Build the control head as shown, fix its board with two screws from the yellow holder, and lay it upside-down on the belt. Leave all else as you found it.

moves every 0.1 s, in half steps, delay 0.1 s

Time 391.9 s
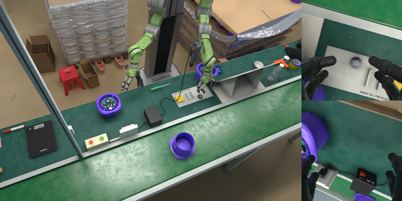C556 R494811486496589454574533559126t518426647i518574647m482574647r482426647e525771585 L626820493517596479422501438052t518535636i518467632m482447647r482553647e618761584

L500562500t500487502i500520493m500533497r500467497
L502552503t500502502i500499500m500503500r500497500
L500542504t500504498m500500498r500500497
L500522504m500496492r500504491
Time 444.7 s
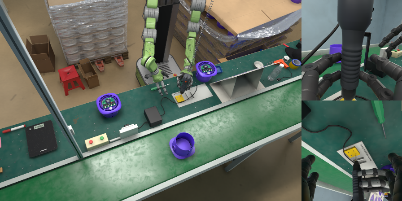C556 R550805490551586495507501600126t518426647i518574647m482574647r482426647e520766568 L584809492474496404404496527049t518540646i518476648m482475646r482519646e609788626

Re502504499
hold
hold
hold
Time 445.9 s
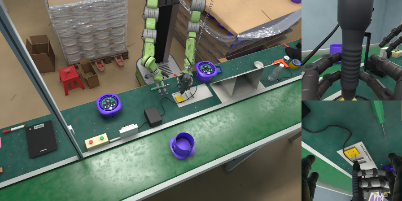C556 R550804490551586495507501600126t518426647i518574647m482574647r482426647e520766568 L584808492474496404404496527049t518540646i518476648m482475646r482519646e609787626

hold
hold
R501498502
L500498500
L501494502
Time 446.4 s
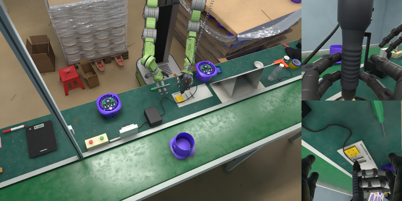C556 R550804490551586495507501600126t518426647i518574647m482574647r482426647e520765568 L584808492474496404404496527049t518540646i518476648m482475646r482519646e609787626

L501490502
L501488502
L501488502
L501488502
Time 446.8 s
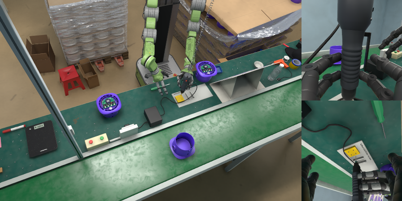C556 R550803490551586495507501600126t518426647i518574647m482574647r482426647e520765568 L584806492474496404404495527049t518540646i518476648m482475646r482519646e609787627

L501492502
L501496502
hold
hold
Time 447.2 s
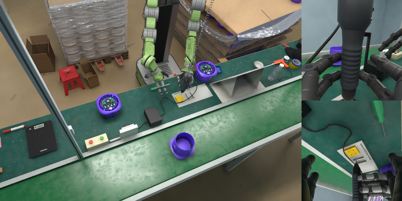C556 R550804490551586495507501600126t518426647i518574647m482574647r482426647e520765568 L584805492474496404404495526049t518540646i518476648m482475646r482519646e609788627

L499506503
L499510503
L499514503
L499514503
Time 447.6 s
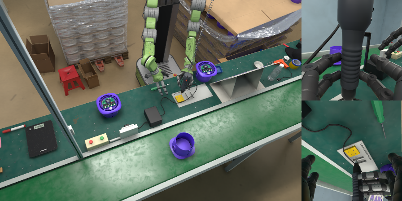C556 R550804490551586495507501600126t518426647i518574647m482574647r482426647e520765568 L584806492474496404404496527049t518540646i518476648m482475646r482519646e609787627

L499514503
L501512502
L501508502
hold
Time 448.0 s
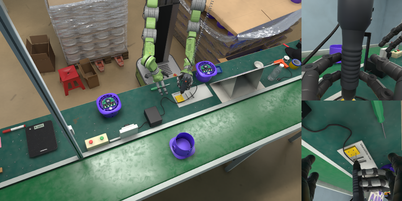C556 R550804490551586495507501600126t518426647i518574647m482574647r482426647e520765568 L584809493474496404404495527049t518540646i518476648m482475646r482519646e609787626

hold
hold
R501502502 L501504502
R501506502e501506497 L501508502e500506496
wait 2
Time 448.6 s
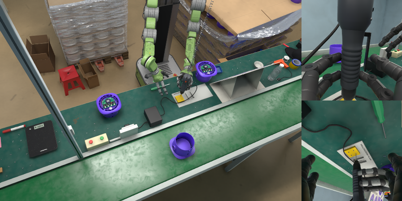C556 R550805490551586495507501600126t518426647i518574647m482574647r482426647e520766568 L584810493474496404404496527049t518540646i518476648m482475646r482519646e609788626

hold
hold
hold
R500500504 L499502503
hold
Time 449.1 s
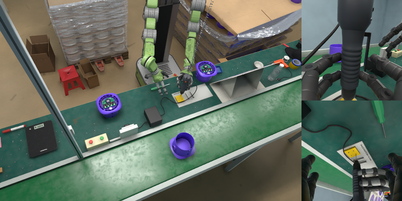C556 R550805490551586495507501600126t518426647i518574647m482574647r482426647e520766568 L584810493474496404404495527049t518540646i518476648m482475646r482519646e609788626

L501502502
hold
hold
hold
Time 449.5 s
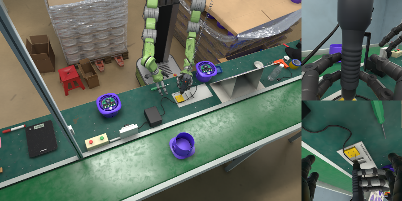C556 R550805490551586495507501600126t518426647i518574647m482574647r482426647e520766568 L584810493474496404404495527049t518540646i518476648m482475646r482519646e609788626

hold
hold
R501500502
L501502502
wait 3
L501504502
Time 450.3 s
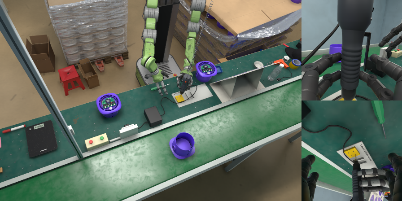C556 R550805490551586495507501600126t518426647i518574647m482574647r482426647e520766568 L584810492474496404404496527049t518540646i518476648m482475646r482519646e609788626

R501500502
hold
hold
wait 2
R501494502 L500498504
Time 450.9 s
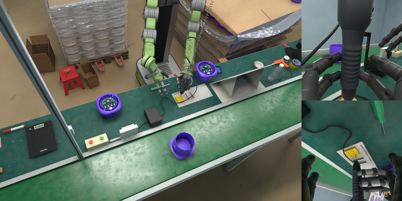C556 R550805490551586495507501600126t518426647i518574647m482574647r482426647e520766568 L584810492474496404404496527049t518540646i518476648m482475646r482519646e609788626

R501486502e501490497 L500492504e500494500
R499486503e501488497 L501490502e500488496
hold
hold
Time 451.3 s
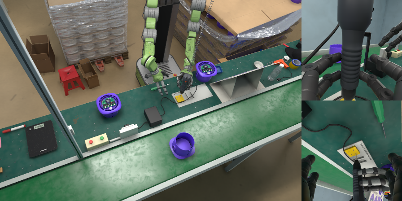C556 R549803490551586495507501600126t518426647i518574647m482574647r482426647e520765568 L584808493474496404404495527049t518540646i518476648m482475646r482519646e609787626

hold
hold
L501496502
L501494502
R502496503 L501490502
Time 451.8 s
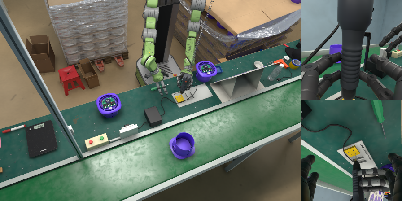C556 R549803490551586495507501600126t518426647i518574647m482574647r482426647e520765568 L584808493474496404404495527049t518540646i518476648m482475646r482519646e609787626

L501488502
L501486502
L501488502
hold
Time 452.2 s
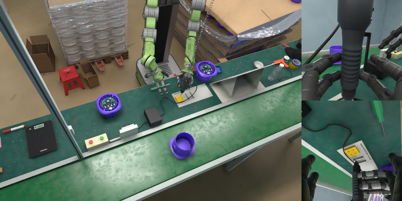C556 R550803490551586495507501600126t518426647i518574647m482574647r482426647e520765568 L584806493474496404404496527049t518540646i518476648m482475646r482519646e609787627

hold
hold
L499504503
L499510503
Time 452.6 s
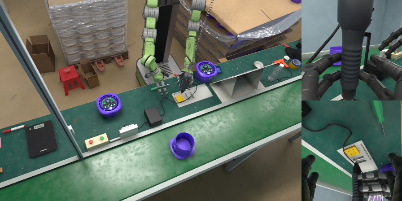C556 R550803490551586495507501600126t518426647i518574647m482574647r482426647e520765568 L584805492474496404404496527049t518540646i518476648m482475646r482519646e609787627

L500512504
L502512503
L501512502
L501510502
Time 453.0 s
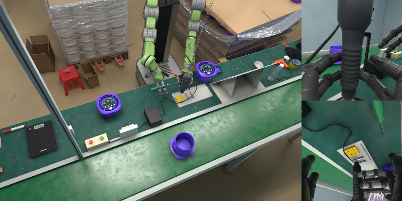C556 R550803490551586495507501600126t518426647i518574647m482574647r482426647e520765568 L584808493474496404404495527049t518540646i518476648m482475646r482519646e609787627

L499506503
hold
hold
hold
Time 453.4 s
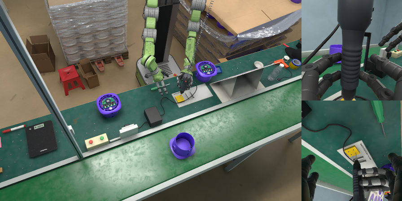C556 R550803490551586495507501600126t518426647i518574647m482574647r482426647e520765568 L583809493474496404404495527049t518540646i518476648m482475646r482519646e609787626

L503502501
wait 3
R501500502
R501504502 L501504502
R501504502e501504497 L501506502e500504496
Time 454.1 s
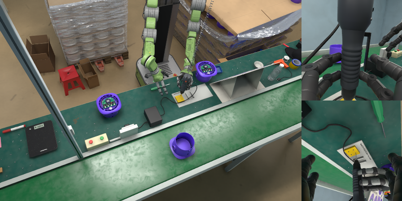C556 R550803490551586495507501600126t518426647i518574647m482574647r482426647e520765568 L584809493474496404404495527049t518540646i518476648m482475646r482519646e609787626

hold
hold
hold
hold
